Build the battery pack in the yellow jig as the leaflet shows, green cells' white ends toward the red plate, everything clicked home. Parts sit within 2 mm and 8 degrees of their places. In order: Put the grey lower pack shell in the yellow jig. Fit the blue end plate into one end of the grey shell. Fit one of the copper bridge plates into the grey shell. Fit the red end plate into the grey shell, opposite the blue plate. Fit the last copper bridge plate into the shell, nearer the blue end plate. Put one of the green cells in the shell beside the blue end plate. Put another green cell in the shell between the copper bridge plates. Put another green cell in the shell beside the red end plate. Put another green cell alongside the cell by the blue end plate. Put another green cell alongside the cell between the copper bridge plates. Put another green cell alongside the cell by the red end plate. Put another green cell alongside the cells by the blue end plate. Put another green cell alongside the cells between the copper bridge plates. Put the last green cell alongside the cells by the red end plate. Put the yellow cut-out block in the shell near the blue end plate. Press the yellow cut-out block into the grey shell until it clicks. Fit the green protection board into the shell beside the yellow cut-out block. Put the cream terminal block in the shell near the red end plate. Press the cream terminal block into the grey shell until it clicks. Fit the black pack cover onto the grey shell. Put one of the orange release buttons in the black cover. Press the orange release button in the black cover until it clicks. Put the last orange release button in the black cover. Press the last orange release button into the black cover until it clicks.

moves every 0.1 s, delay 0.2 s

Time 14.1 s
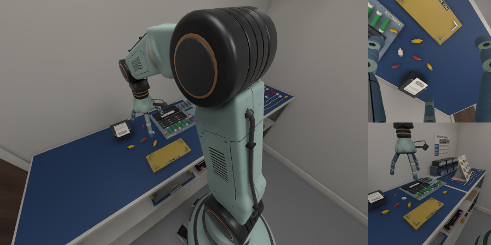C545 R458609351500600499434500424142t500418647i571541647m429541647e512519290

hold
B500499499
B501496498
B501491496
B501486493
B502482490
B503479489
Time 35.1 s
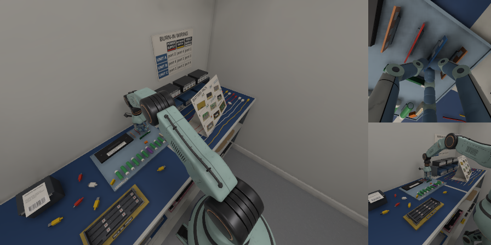C545 R425667394500600500563500577005t500489647i507505647m490505647e477573333

Rt500511495i490493493m511493494
Ri490493493
Rm509493494
hold
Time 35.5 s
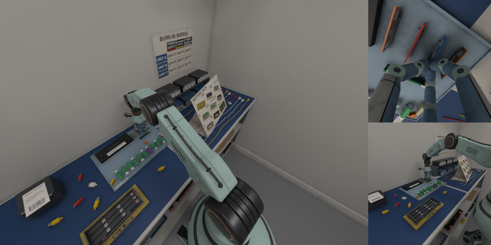C545 R425667394500600500563500577001t500491647i506505646m494505646e477573333

hold
hold
R500493500
R500485500
R500480497
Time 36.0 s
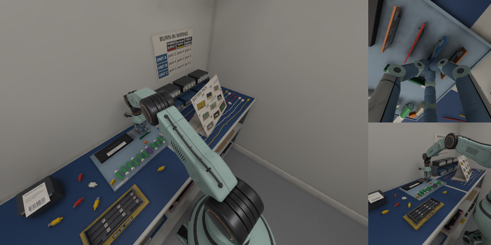C545 R425667394500600500563500577000t500491647i506505646m494505646e477573333

R499479491500499500500
R496482475500492500500
R493486459500484499500
R492489450500475499500
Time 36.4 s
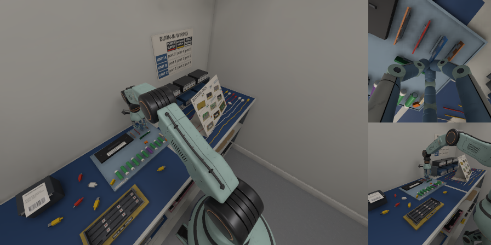C545 R425658391500600500562500579000t500491647i506505646m494505646e478567330

R492492447499467499500
R492495448499464499500
R492497448499463500500
R492498448499463500500
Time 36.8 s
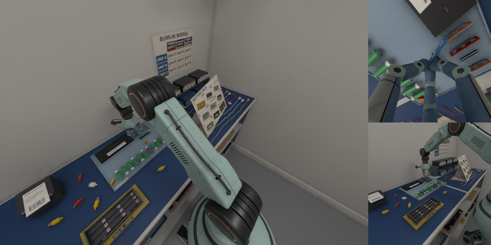C545 R422654369501600501525499597000t500491647i506505646m494505646e478553319

R492498449499464499500
R492499449499464499500
R492500449498464499500
R492499449498464499500
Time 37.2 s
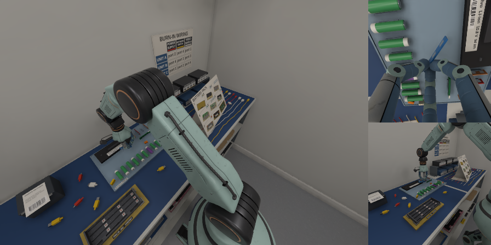C545 R419654346501600501469499595000t500491647i506505646m494505646e478544308

R492499450499464500500i491492494m508492494
R492500449499464500500
R492500448498464500500i490493494m510493494
R492500449498464500500
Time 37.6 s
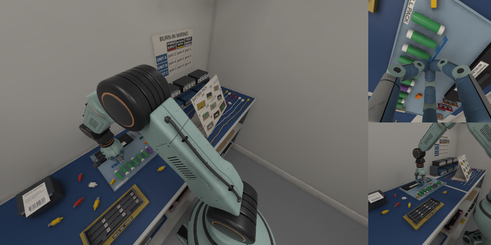C545 R416653324501600501423501564000t500491647i506505646m494505646e478539297

R491500449499463500500
R492501449499464500500
R493501449498465499500
R492501448498464499500
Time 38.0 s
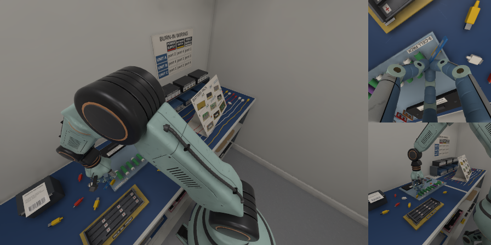C545 R412653301501600500401501513000t500491647i506505646m494505646e477536288

R492502449498464500500
R492503448498463500500
R492504449499465500500
R492506449499471501500
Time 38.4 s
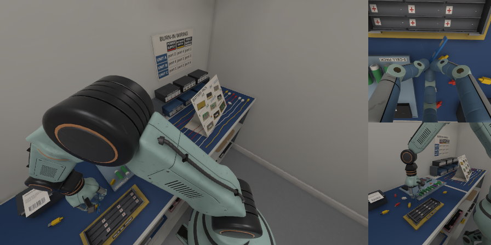C545 R409654278502600499409502459000t500491647i506505646m494505646e475536279

R493509451498478500500
R495509465499487500500
R497509481499495500500
R499506493
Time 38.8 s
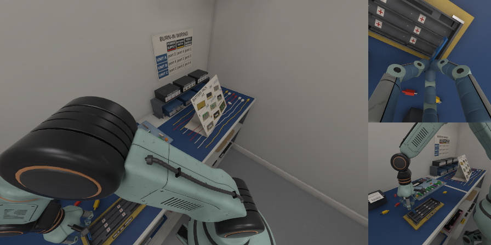C545 R406657257503600499432501426000t500491647i506505646m494505646e470539269

R500502498
hold
R500500500
hold
R501503500502499499500
